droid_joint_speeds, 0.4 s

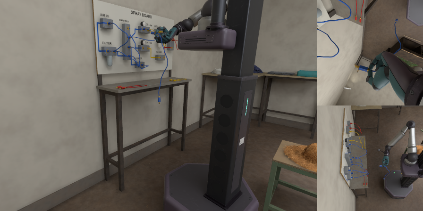R joints 83 60 68 131 18 39 67, 378 99 1124, 21 95 25, -3 26 -97, 0, tips 16 37 106, 19 53 108, 7 45 63, -10 43 56, -22 42 51. Torso joints 795. Base. Camera -502 873 996, 71 -66 -25, -68 -74 2

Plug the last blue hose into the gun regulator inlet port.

[0.00, 0.00, 0.00, 0.00, 0.00, 0.00, 0.00, 1.00, 0.000, 0.000, 0.000, 0.000, 0.000, 0.000, 0.000, 0.000, 0.000, 0.000, 0.000, 0.000, 0.000, 0.000, 0.000, 0.000, 0.012, -0.026, 0.000]
